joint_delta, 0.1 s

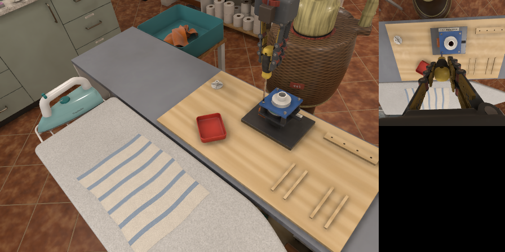R joints 8 1 23 91 -1 65 13, 550 -75 289, -1 -1 -100, 36 93 -1, 30. Torso joints 243. Camera 1192 33 747, -56 -35 -75, -41 90 -12

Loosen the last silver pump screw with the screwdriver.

R507495499503510500558491
